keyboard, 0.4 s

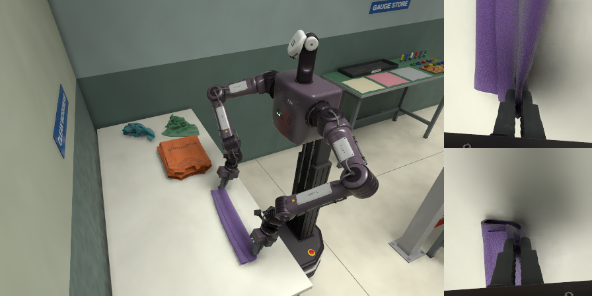R -28 1076 1089, -35 93 -15, 86 38 35, 6. L 117 1077 689, -35 92 -15, 85 38 36, 5. Base. Camera 1921, -2 60 80, 100 3 0

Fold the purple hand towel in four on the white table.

R> a16 r2 s7 j1 x2 L> a17 r1 s6 j1 x2
